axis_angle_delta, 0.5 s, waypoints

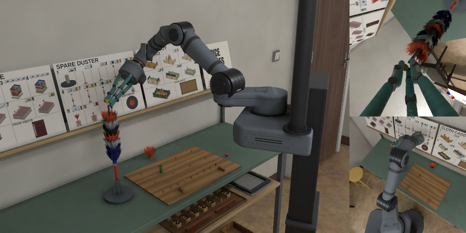R 694 135 461, 21 79 -57, -16 -55 -82, 18. Base. Camera -136 1270 888, 40 -85 -35, -91 -41 -4

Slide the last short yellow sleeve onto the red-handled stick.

position: 0.1 -0.2 -0.3; gripper: 1.5
base: 0.0 0.0 0.0
